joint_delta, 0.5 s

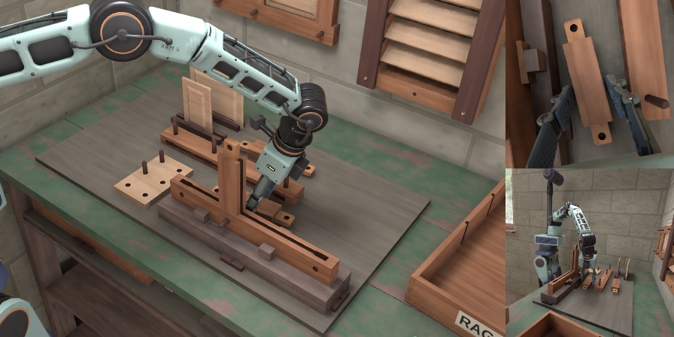R joints 53 72 -8 54 23 70 33, 406 -454 49, 7 34 -94, 98 -18 0, 53. Torso joints 440. Base. Camera -476 -742 878, 74 25 -62, 33 -94 2

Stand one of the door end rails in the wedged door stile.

R501506500497500496499460 B500500500
